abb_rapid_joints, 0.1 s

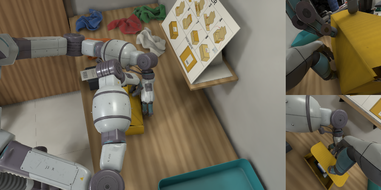R joints 98 34 -69 119 57 -91 64, 642 23 204, -16 3 -99, 96 26 -15, 51, tips 21 22 153, 30 93 154, 6 94 154. L joints 84 29 -58 84 91 -79 -47, 731 25 57, -10 1 -99, 5 100 1, 52, tips 21 -22 153, 30 -94 154, 6 -95 154. Torso joints 441. Base. Camera 501 -813 1239, 16 61 -78, 96 -26 0
T_ROB_R: MoveAbsJ [97.9,33.6,-68.7,118.8,56.5,-90.7,63.8], vmax, fine, tool0;
T_ROB_R: g_MoveTo 51.3;
T_ROB_R: Set_thumb [21.2,22.1,153.3];
T_ROB_R: Set_index [30.3,93.5,154.2];
T_ROB_R: Set_middle [5.9,94.1,154.0];
T_ROB_L: MoveAbsJ [83.7,29.4,-58.1,84.2,90.6,-78.6,-47.3], vmax, fine, tool0;
T_ROB_L: g_MoveTo 52.1;
T_ROB_L: Set_thumb [20.9,-21.8,153.4];
T_ROB_L: Set_index [30.1,-94.0,154.2];
T_ROB_L: Set_middle [5.7,-94.6,154.2];
Set_torso [441.5];
Set_base [0.0,0.0,0.0];

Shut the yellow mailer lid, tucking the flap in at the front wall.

T_ROB_R: MoveAbsJ [96.8,34.4,-71.8,123.8,47.8,-90.3,67.0], vmax, fine, tool0;
T_ROB_R: g_MoveTo 51.5;
T_ROB_R: Set_thumb [21.5,22.6,153.3];
T_ROB_R: Set_index [30.3,92.7,154.2];
T_ROB_R: Set_middle [5.9,94.9,154.1];
T_ROB_L: MoveAbsJ [83.8,29.4,-58.1,84.3,90.6,-78.6,-47.3], vmax, fine, tool0;
T_ROB_L: g_MoveTo 51.9;
T_ROB_L: Set_thumb [21.5,-21.7,153.0];
T_ROB_L: Set_index [30.1,-94.0,155.2];
T_ROB_L: Set_middle [5.7,-94.9,154.1];
Set_torso [440.6];
